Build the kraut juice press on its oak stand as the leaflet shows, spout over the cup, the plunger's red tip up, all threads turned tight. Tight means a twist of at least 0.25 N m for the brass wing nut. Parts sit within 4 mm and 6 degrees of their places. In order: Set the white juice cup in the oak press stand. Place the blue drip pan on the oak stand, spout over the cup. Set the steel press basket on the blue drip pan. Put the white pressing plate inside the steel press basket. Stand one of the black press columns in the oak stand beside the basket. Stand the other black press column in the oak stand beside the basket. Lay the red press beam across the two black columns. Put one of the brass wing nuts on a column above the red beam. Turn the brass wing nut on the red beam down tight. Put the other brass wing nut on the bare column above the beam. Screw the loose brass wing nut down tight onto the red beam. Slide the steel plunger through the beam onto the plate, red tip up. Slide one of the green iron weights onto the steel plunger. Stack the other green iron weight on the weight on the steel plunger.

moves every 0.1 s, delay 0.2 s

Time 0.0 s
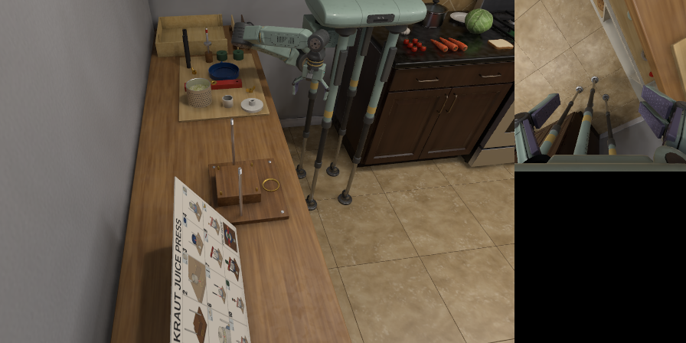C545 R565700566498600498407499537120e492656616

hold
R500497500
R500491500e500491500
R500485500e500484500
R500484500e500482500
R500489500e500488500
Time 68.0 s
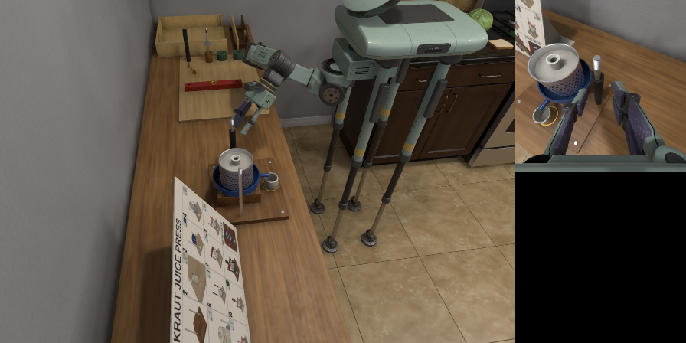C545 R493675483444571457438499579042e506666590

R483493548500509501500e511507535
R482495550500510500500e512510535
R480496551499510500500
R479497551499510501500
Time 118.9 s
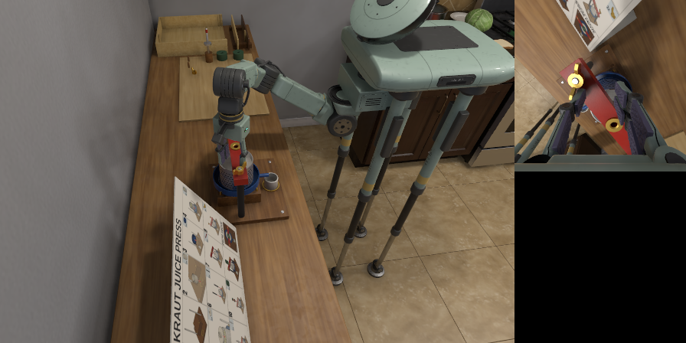C545 R492664426499600500409499542048e511642505

R500500474500497500500
R491500474500497500500
R484500480500497500500
R477501488
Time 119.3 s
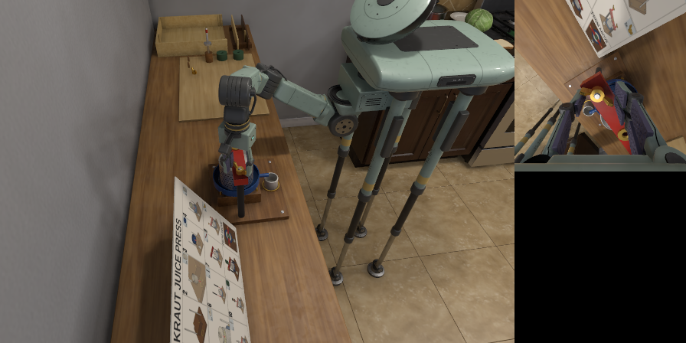C545 R494664417500600501407500538048e512642497

R480500496499498500500
R490500499
R497500499500500501500
hold
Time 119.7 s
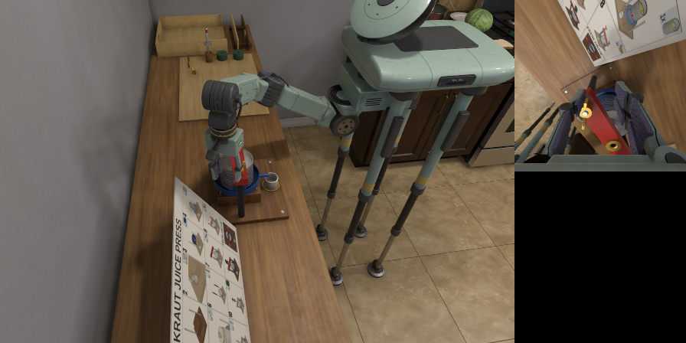C545 R486664412501600500406501534049e514644487

hold
R491500507499499501500
R484499515499498501500
R487499522499497500500
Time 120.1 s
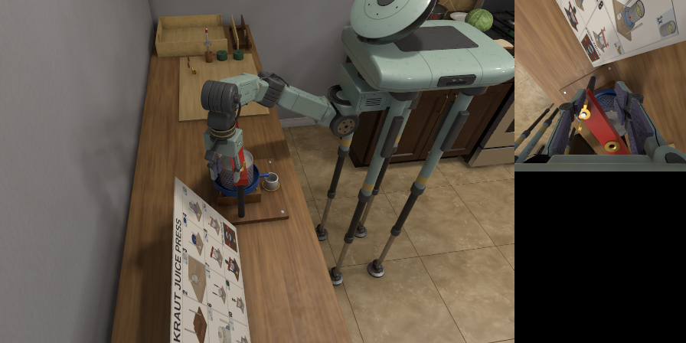C545 R484664413500600500406500534049e514644488

R495500525500497500500
R505500524500497500500
R514499521500497500500
R521499514500497500500
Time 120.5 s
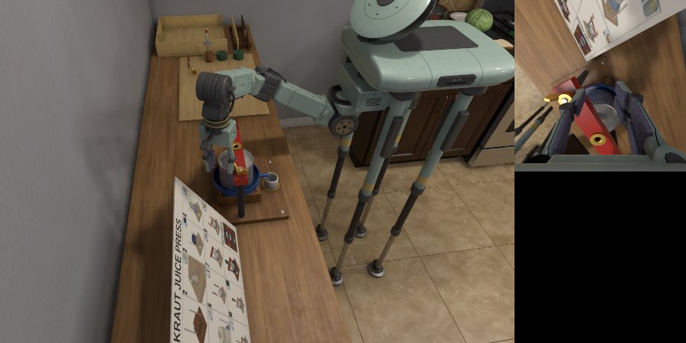C545 R481664421499600499405499531048e512644495

R524499504501497500500
R523500492501497499500
R519500482500497499500
R511500476500497499500
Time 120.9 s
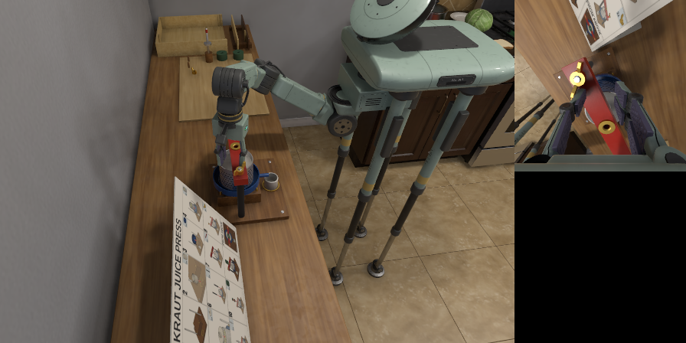C545 R490663426499600500404499527048e511643504

R502500473500497500500
R492500475500497500500
R484500479500497500500
R478501488500497500500
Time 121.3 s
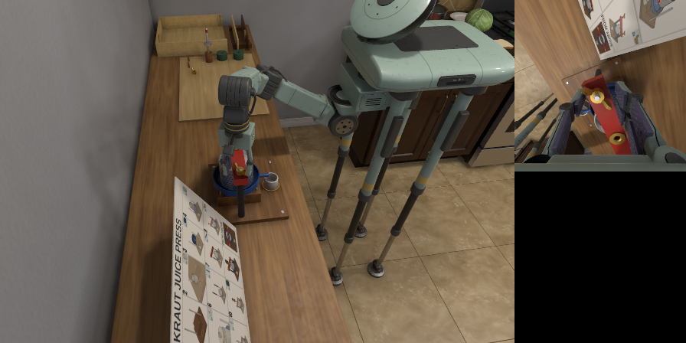C545 R492663414500600500402500521048e513643492

R476501497499497501500
R477501508499498501500
R482500517500498500500
R490500523500497500500
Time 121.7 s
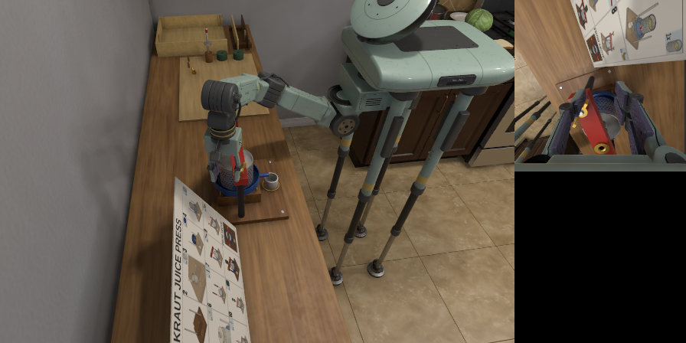C545 R483664413500600500402500517049e514644487

R499500525500497501500
R509499523500497501500
R517499518500497500500
R522499509500497499500
